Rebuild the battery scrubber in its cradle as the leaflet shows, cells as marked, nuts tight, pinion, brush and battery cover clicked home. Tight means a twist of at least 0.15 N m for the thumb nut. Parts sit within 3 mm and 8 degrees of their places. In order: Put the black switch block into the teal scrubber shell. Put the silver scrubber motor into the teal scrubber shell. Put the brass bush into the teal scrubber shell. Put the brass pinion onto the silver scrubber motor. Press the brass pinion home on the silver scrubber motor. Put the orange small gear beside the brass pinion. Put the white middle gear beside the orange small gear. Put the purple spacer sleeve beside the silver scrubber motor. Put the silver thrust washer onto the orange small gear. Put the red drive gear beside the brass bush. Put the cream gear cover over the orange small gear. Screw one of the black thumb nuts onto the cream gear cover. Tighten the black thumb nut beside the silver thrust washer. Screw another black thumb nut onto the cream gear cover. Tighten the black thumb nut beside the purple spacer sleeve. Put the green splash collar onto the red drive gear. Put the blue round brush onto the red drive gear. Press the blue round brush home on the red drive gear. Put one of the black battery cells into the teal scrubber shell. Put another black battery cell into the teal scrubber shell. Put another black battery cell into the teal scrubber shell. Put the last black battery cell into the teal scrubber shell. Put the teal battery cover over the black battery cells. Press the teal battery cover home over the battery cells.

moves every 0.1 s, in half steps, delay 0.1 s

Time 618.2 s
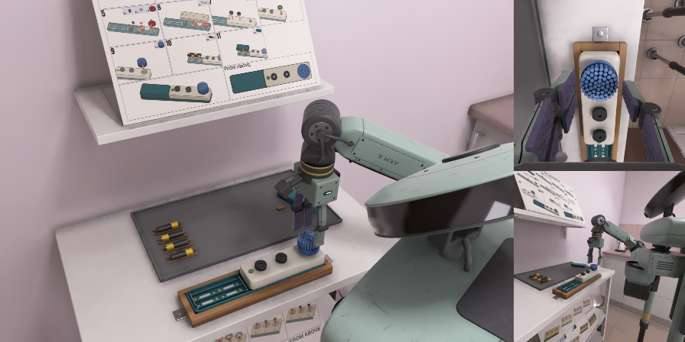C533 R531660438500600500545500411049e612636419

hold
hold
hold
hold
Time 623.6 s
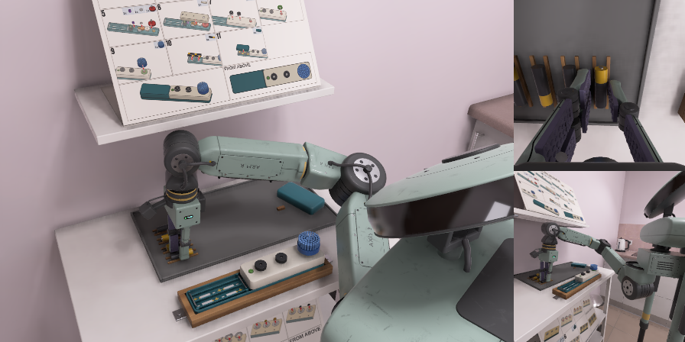C533 R462680443497600501544502410019e555639451

hold
R500500500
R497500500502500501490
R500500500
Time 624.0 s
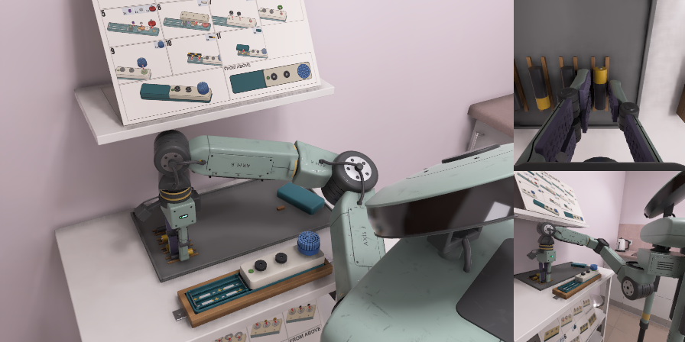C533 R463680443500600500544500410019e551638451

R500500500500500500500
R500500500
hold
hold
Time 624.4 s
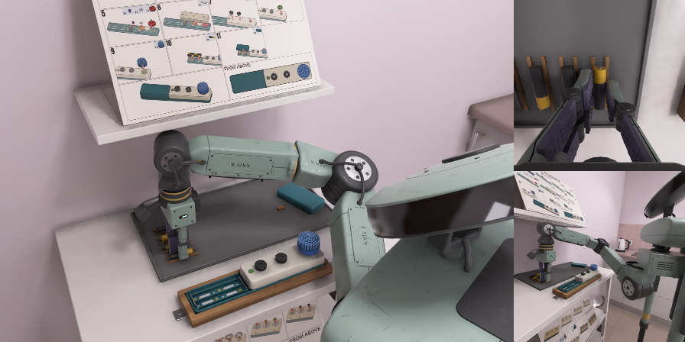C533 R463680443500600500544500410013e551638450

R500498500502500504500
R506492500508500528500
R508484499514500551500
R508478499510500543500
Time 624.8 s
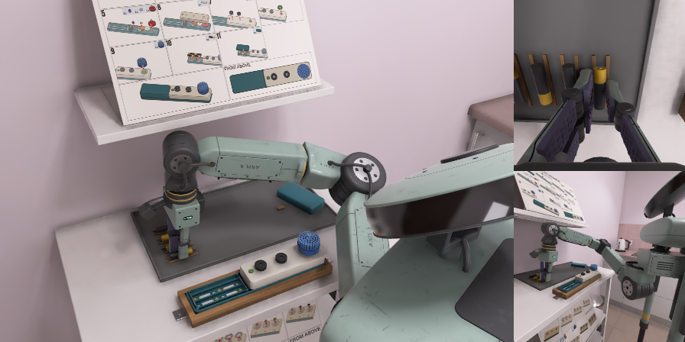C533 R463679443488599504543509410013e555639451

R505478494
R511480472497498495500
R526480446493498483500
R536480422490498478500
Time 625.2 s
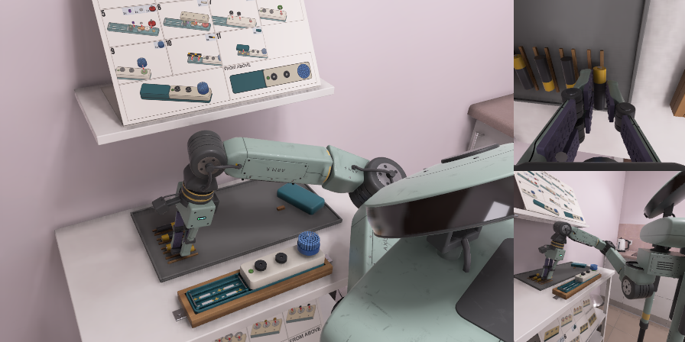C533 R465674440477597505542515411013e566641450

R540480411487498475500
R544484406485498474500
R544486406485498474500
R541492413487498475500
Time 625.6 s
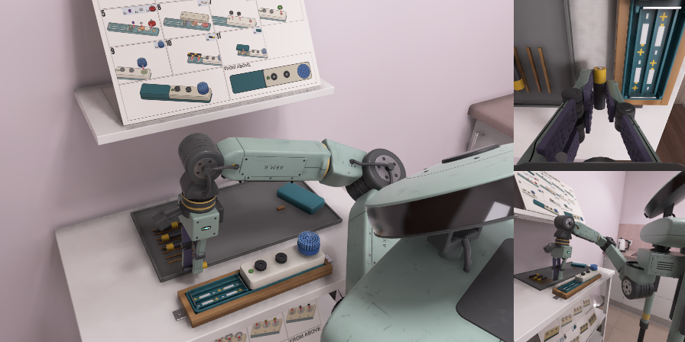C533 R474671422493600497545501411013e563634447

R535496429489498480500
R521508457492498488500
R509514484
R501512498
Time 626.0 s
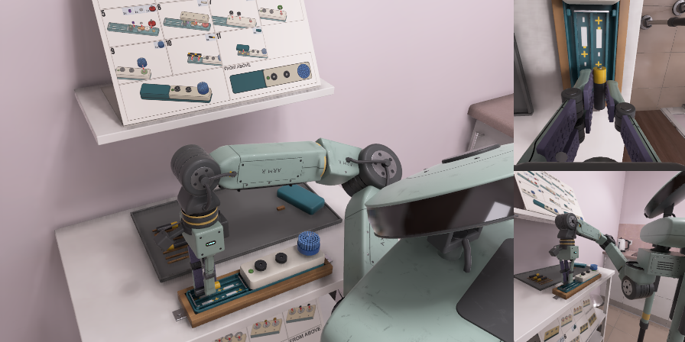C533 R480671410505600491545490411013e560631446

hold
hold
hold
R498506499
R497510497
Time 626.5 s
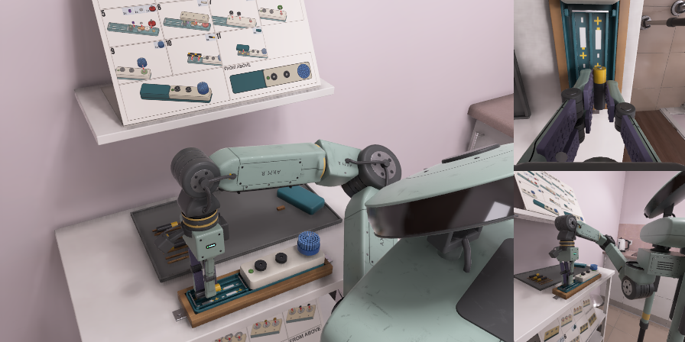C533 R480672410505599491545490412013e560631446

R497512497
R498512499
R500516500
R500518500
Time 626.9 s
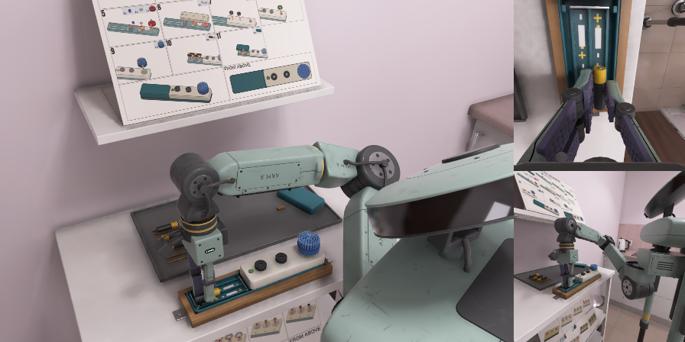C533 R480674409505599491545490412013e559632447

R500514500
R500506500
R500502500
hold
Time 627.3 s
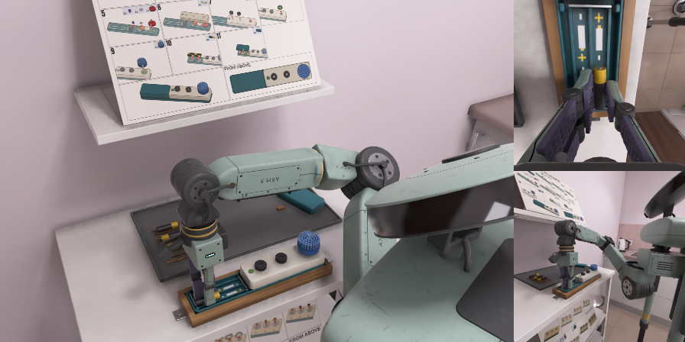C533 R480677409505599491545490412013e559633447

hold
R500500500500498500510
R500500500500498500505
R500500500500500500500
hold
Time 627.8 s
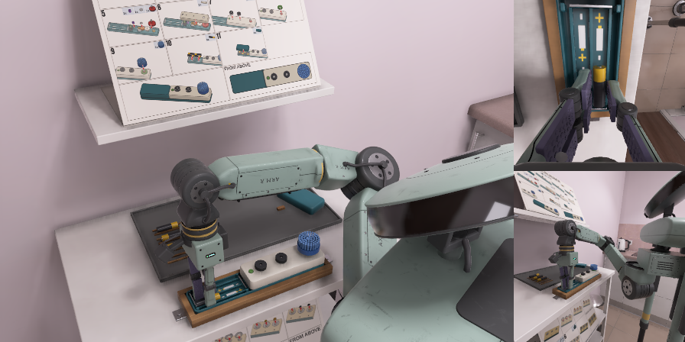C533 R480677409505599491546490412018e559633447

R500498500
R500488500
R499476504500500503500
R489476528499500513500
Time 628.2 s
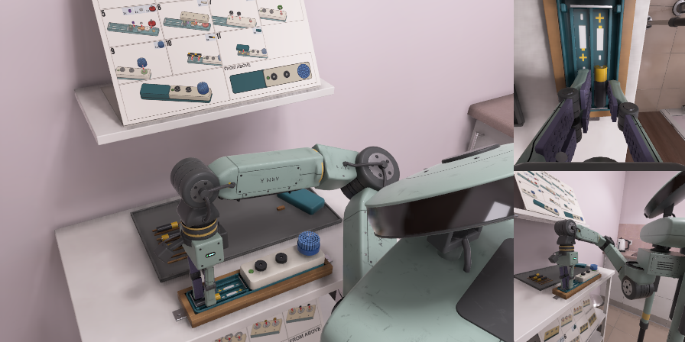C533 R480676409505599491546490412018e559633447

R478486555497502524500
R467496580495504536500
R461500596497504543500
R455502607500504543500
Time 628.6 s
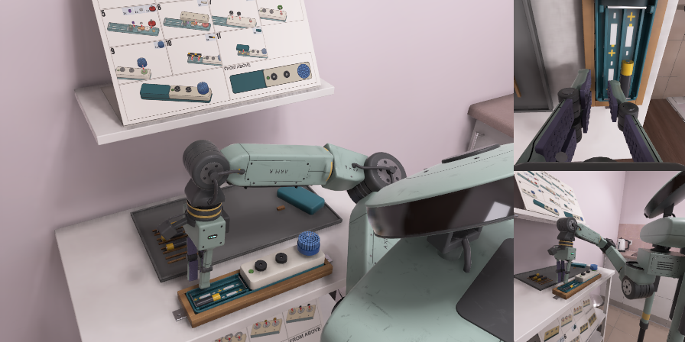C533 R476673419489599489546495411018e565639449

R452504610501504541500
R450504613505506534500
R448500611510506525500
R448498606514506515500
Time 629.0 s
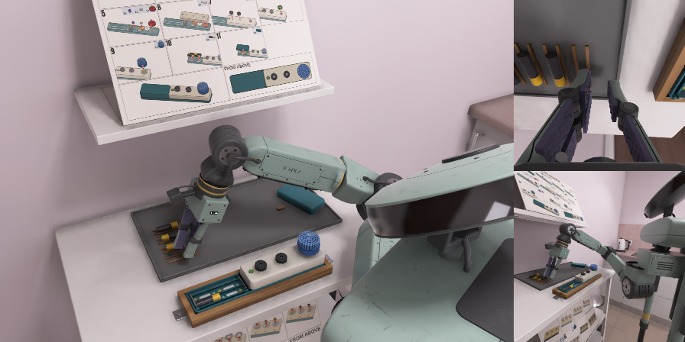C533 R466673442462592490543508410018e572653452

R450498597518506507500
R457502580521504497500
R465506562521504491500
R478506534514502493500
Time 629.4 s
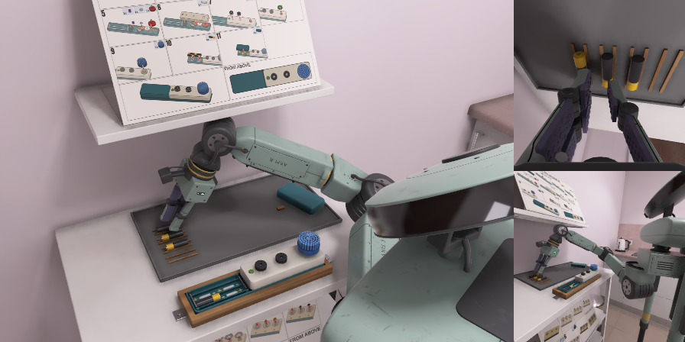C533 R456673462457590501539520410018e565653454

hold
hold
hold
hold
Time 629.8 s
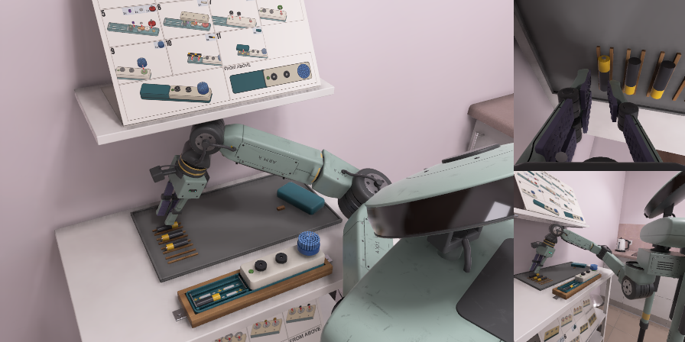C533 R453674466460591507539524411018e562651454

R496514502497500479500
R493528502494500458500
R487532502490498444500
R490526502489500443500
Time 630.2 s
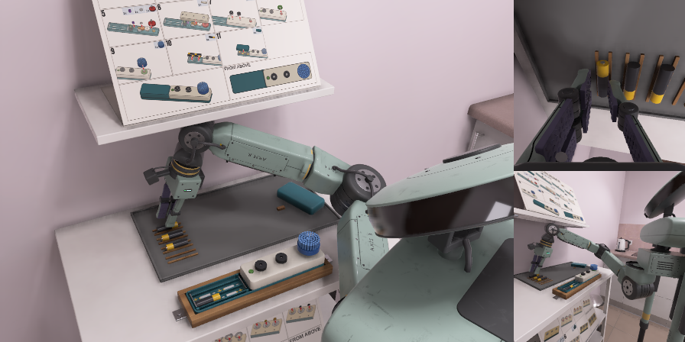C533 R453677466473596505542516411018e554647454

R494512500494500461500
R497504497499500483500
hold
hold
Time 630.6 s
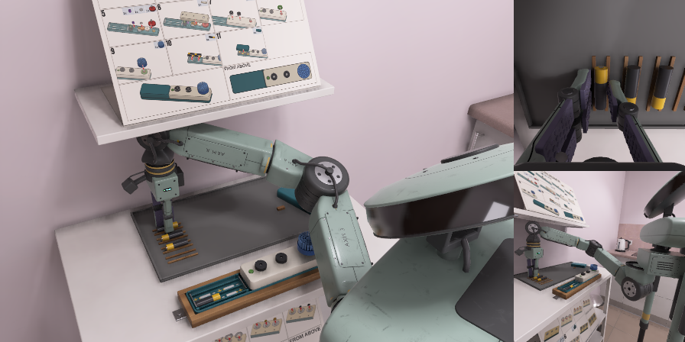C533 R451680466500600500544500410018e537642452

R500500500500500500491
hold
hold
hold
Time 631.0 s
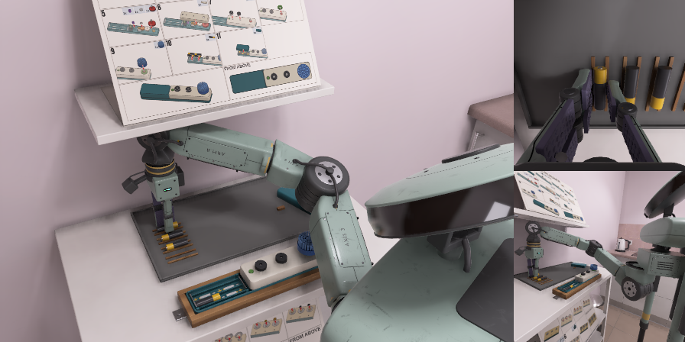C533 R451680466500600500544500410014e537642452

hold
hold
R500498500502500504500
R503492500506500527500
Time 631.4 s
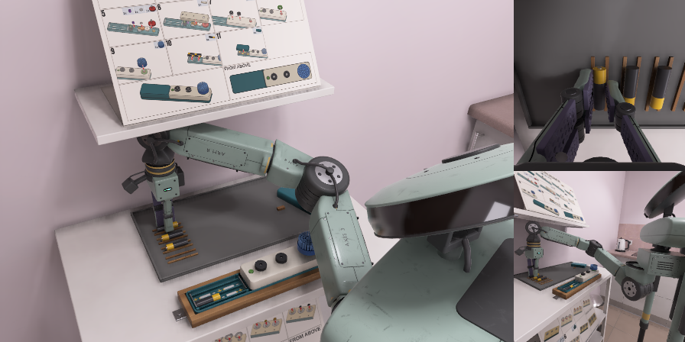C533 R451680466500600500544500410013e537642452

R508482499509500550500
R511472499510500559500
R511470496507498553500
R524472481504496541500
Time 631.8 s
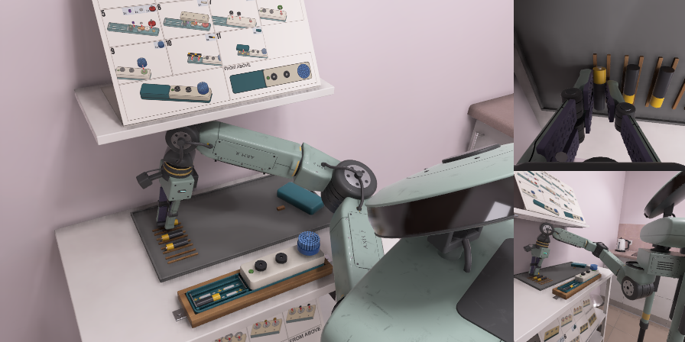C533 R453677466473596506542517411013e555646453

R543474466504494530500
R558482445496494520500
R567492429488496511500
R571496416480496496500
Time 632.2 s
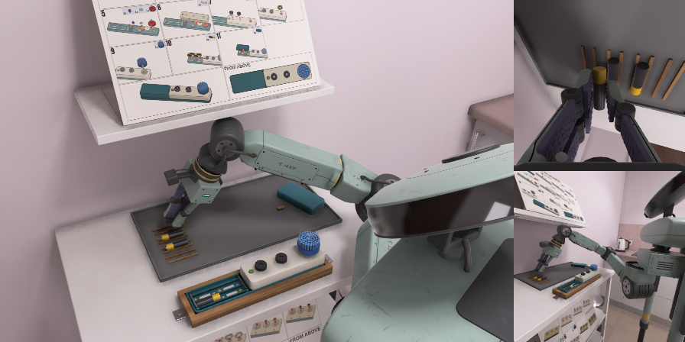C533 R460671460450587506539529413013e574654452

R569496409476496479500
R568494403479496463500
R570494394485496453500
R566494393492496448500
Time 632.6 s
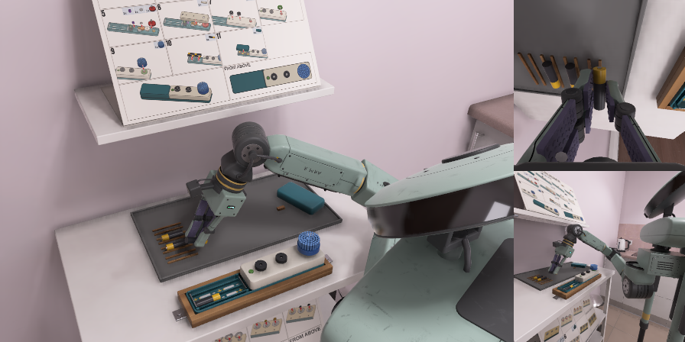C533 R475670441460591493543512410013e582653449

R562496398496498446500
R556500408499498449500
R547504424500498457500
R527512454501498474500
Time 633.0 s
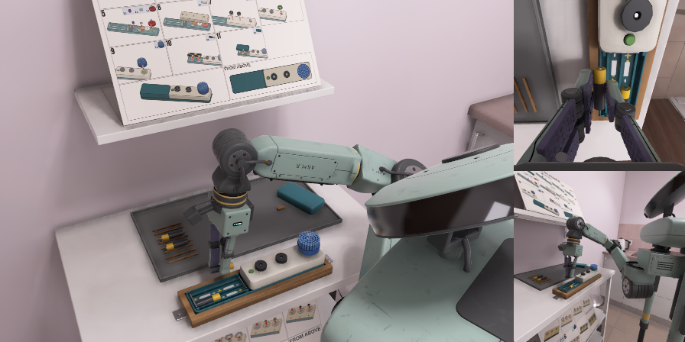C533 R488670421493599491545495411013e576637445

R510516482499500489500
R501512498
hold
hold
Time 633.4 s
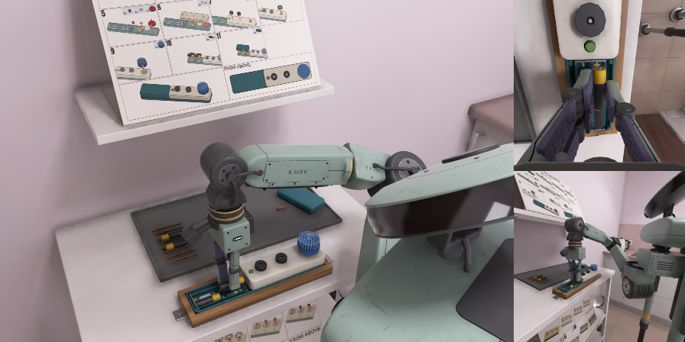C533 R491672415505599491545490411013e573634444

hold
R500502500500498500500
R501506498500496500500
R501510498
R500512500
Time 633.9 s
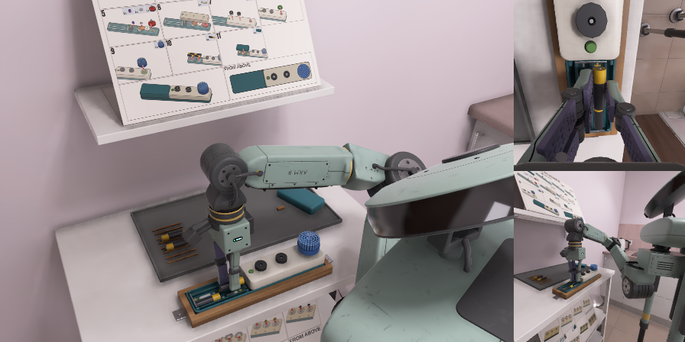C533 R492673415505599491546490412013e573634445

R500514500
R500514500
R500512500
R500508500
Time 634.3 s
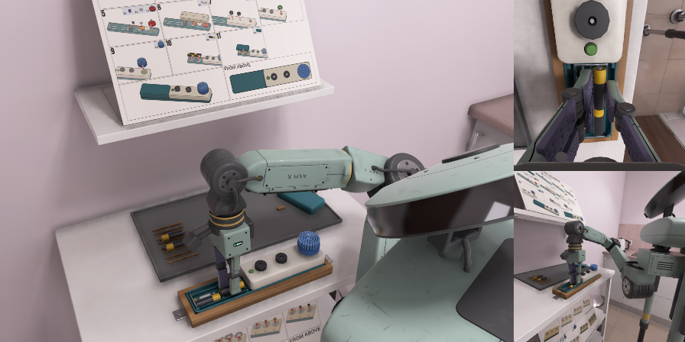C533 R492676415505599491546489412013e573635445

hold
hold
hold
R500500500500500500510
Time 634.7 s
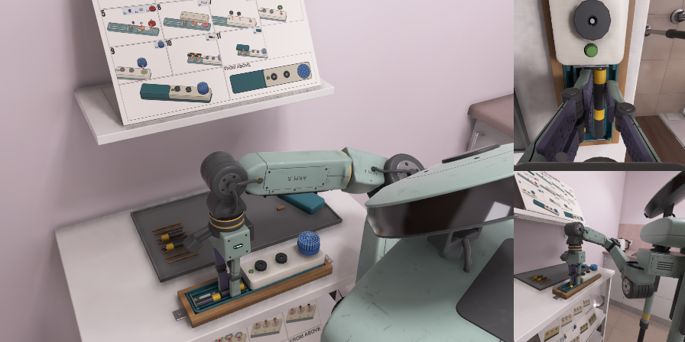C533 R492677415505599491546490412013e573636445

R500500500500500500504
hold
hold
R500494500
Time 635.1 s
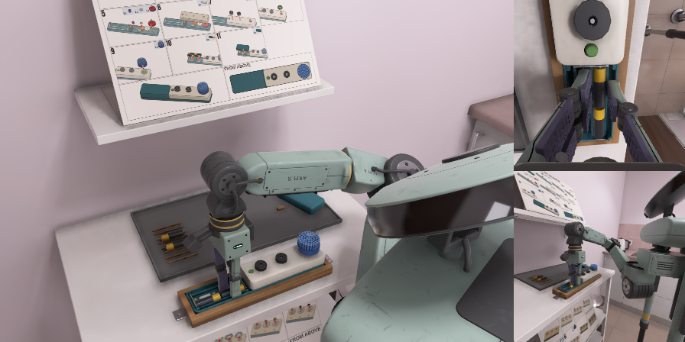C533 R492677415505599491546490412017e573636445

R500484500
R501470498503500508500
R504460498509500523500
R495462509513502530500
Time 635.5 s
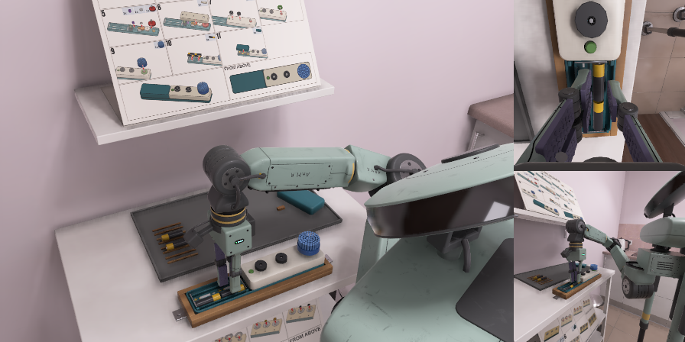C533 R492672415501600492547493412017e574635445

R475472532516502527500
R453490552517502520500e500498500
R440502567517502514500
R433508574516504509500
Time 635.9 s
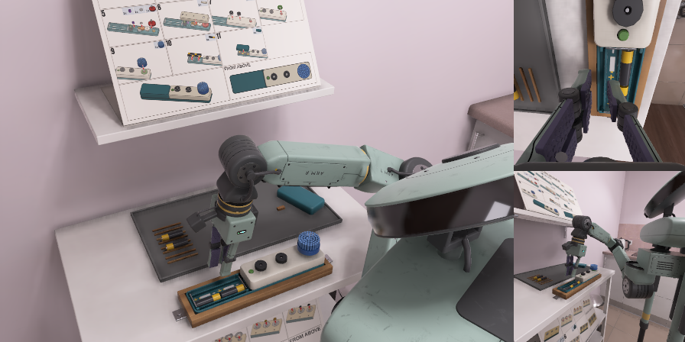C533 R485668422483598504545511412017e579636444

R426514582516504506500
R425518583516504506500e441522528
R426520582516504506500e440530530
R433520574515504505500e448518521
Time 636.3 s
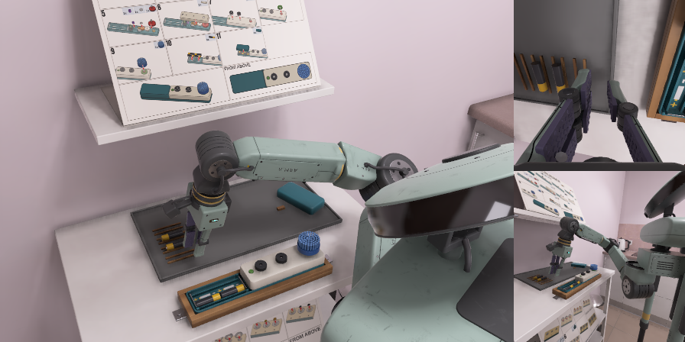C533 R471671438479597514542522412017e570637447

R443516562516502503500e460502510
R460510542511502502500
R482506521
R495502506
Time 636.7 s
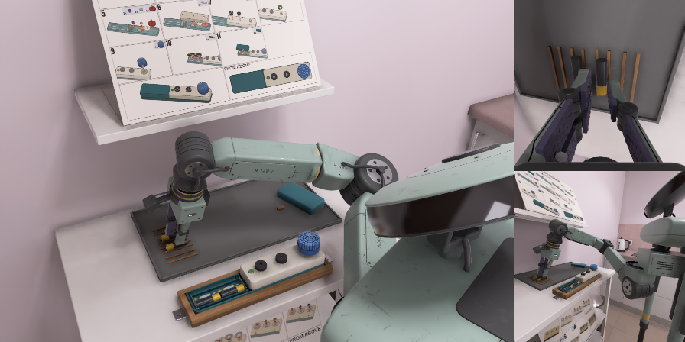C533 R460674450478595522540530413017e561639450

R500500500502500501500
R500500500
R499510502498500499503
R499528502492502493500
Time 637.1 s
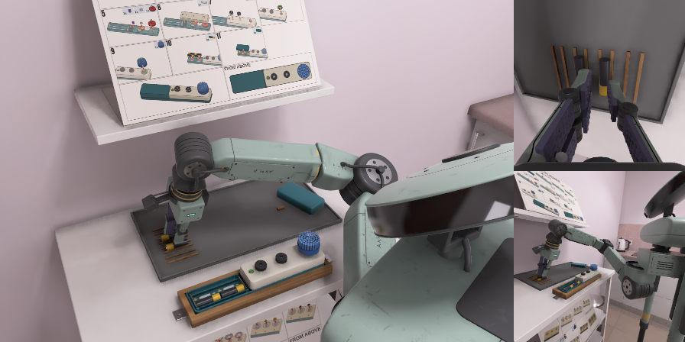C533 R460674450477595523540531414017e560639450

R496538505479502482500
R495528506463502463500
R493514505463500463500
R494504500479500479500
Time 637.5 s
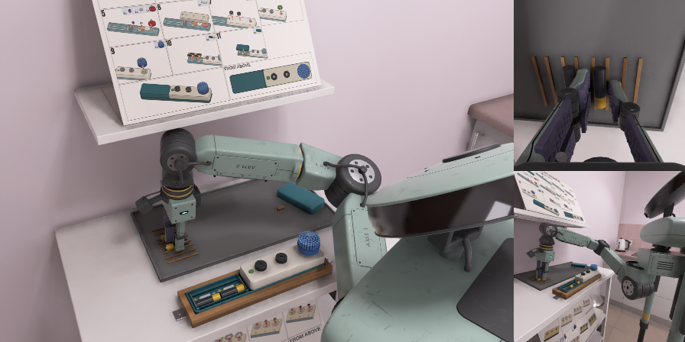C533 R459680451495600505542507410020e553641452

hold
hold
hold
R500500500500500500489
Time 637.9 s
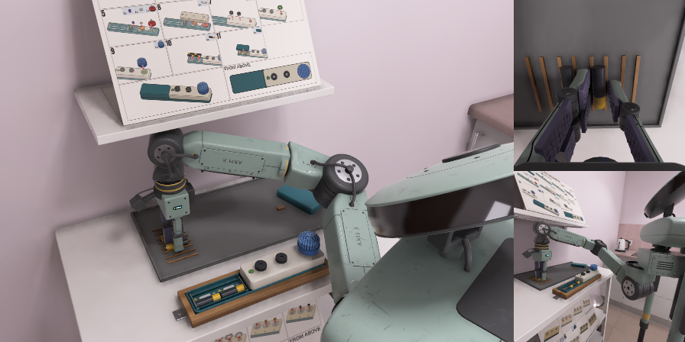C533 R459680451500600500542500409020e546641452

hold
hold
hold
hold
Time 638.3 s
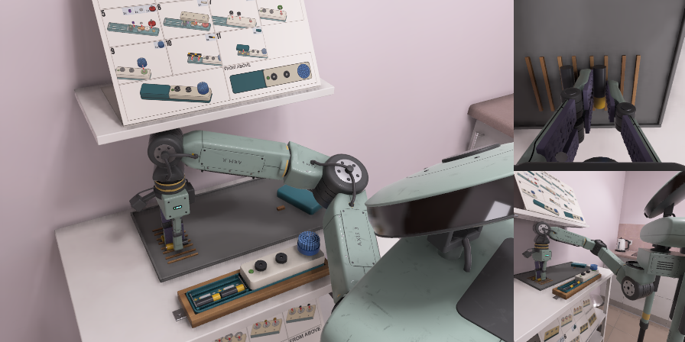C533 R459680451500600500542500409014e546641452

hold
R503498500512500510496
R505494497533500532504
R507484495538500538500
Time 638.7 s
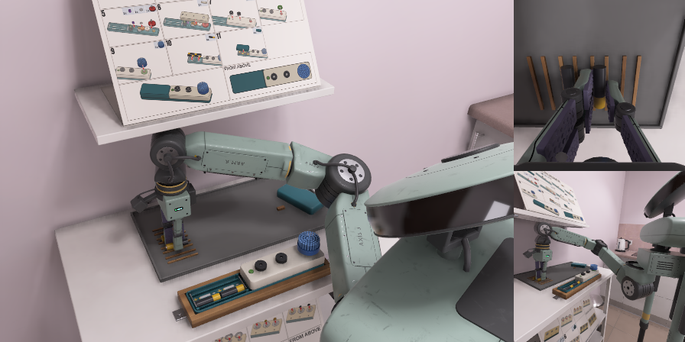C533 R459680451495600506542507410013e548641452

R505478494523500525500
R509476481505500507500
R521478455492498493500
R535476427485498487500
